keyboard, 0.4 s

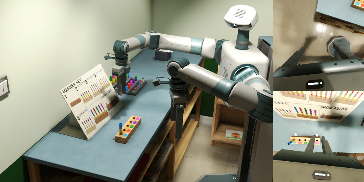R -85 851 1787, -1 100 0, 47 1 88, 28. L 159 754 1254, 0 100 0, -4 0 100, 128. Base. Camera 1836, 0 43 90, 100 0 0

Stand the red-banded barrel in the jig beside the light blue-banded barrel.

R> a5 f4 w98 q1
